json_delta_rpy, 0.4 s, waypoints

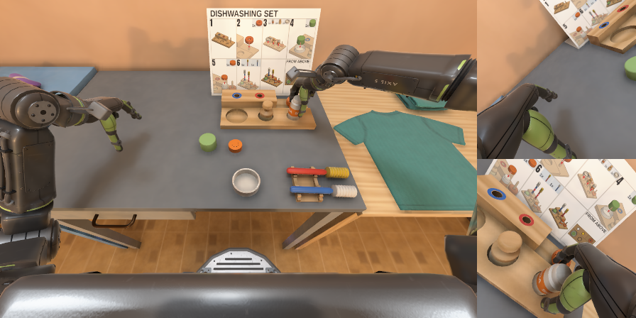R 616 -212 904, 0 0 -100, 99 10 0, 66, tips 15 6 125, 23 87 125, 6 87 125, -10 40 66, -21 39 60. L 451 315 948, 11 -1 -99, -99 10 -11, 96, tips 15 13 123, 23 -103 125, 6 -105 125, -10 -40 66, -21 -39 60. Base. Head 0 54. Camera 95 0 1307, 58 0 -82, 0 -100 0

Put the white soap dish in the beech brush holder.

{"right": {"position": {"x": 0.0, "y": 0.0, "z": 6.0}, "grip": 0.70, "thumb": {"thumb_x": 0.1, "thumb_y": -0.3, "thumb_z": 0.1}, "index": {"index_x": 0.0, "index_y": 0.2, "index_z": 0.0}, "middle": {"middle_x": 0.0, "middle_y": 0.2, "middle_z": 0.0}, "ring": {"ring_x": -0.1, "ring_y": 0.1, "ring_z": -0.5}, "little": {"little_x": 0.2, "little_y": 0.0, "little_z": 0.0}}, "left": {"position": {"x": -2.0, "y": -8.0, "z": 0.0}, "rotation": {"roll": 0.0, "pitch": 0.1, "yaw": -1.7}, "thumb": {"thumb_x": 0.1, "thumb_y": -0.5, "thumb_z": 0.1}, "index": {"index_x": 0.2, "index_y": -2.8, "index_z": -1.3}, "middle": {"middle_x": 0.0, "middle_y": -0.5, "middle_z": -0.2}, "ring": {"ring_x": -0.1, "ring_y": 0.0, "ring_z": -0.1}, "little": {"little_x": 0.3, "little_y": 0.0, "little_z": 0.0}}, "base": {"forward": 0.6, "left": -0.7, "turn_left": 0.0}, "head": {"pan": 0.1, "tilt": 0.0}}
